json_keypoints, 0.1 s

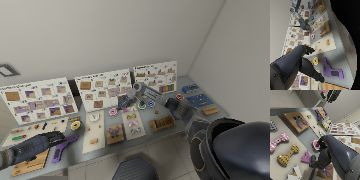R 506 -37 67, 14 9 -99, -22 97 6, 20, tips 17 22 107, 17 72 108, 6 44 74, -10 40 66, -21 39 59. L 310 353 179, 27 17 -95, -43 90 4, 96, tips 15 12 123, 21 -106 124, 4 -106 125, -13 -107 122, -28 -104 102. Base. Camera 110 -21 688, 66 -18 -73, -26 -96 0
{"right": {"points": [489.0, -47.6, 185.7, 510.3, -56.0, 66.3, 501.5, -17.0, 68.7], "thumb": [17.3, 22.5, 106.5], "index": [16.9, 71.5, 107.6], "middle": [5.9, 43.6, 74.4], "ring": [-9.8, 40.4, 65.9], "little": [-21.4, 38.9, 59.1]}, "left": {"points": [278.0, 332.5, 292.7, 284.8, 405.1, 181.2, 335.2, 300.7, 176.6], "thumb": [15.0, 12.0, 123.1], "index": [21.1, -105.7, 124.2], "middle": [4.0, -106.2, 125.3], "ring": [-12.5, -106.9, 121.5], "little": [-28.1, -104.4, 102.2]}, "base": [0.0, 0.0, 0.000]}

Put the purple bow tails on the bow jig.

{"right": {"points": [525.3, -52.4, 173.4, 527.4, -68.3, 52.8, 526.2, -28.2, 54.1], "thumb": [17.2, 22.3, 106.5], "index": [16.9, 71.6, 107.6], "middle": [5.7, 43.6, 73.8], "ring": [-9.8, 40.4, 66.2], "little": [-21.2, 39.3, 59.3]}, "left": {"points": [278.1, 332.6, 292.6, 285.0, 405.2, 181.1, 335.4, 300.9, 176.5], "thumb": [15.0, 11.9, 123.1]}}
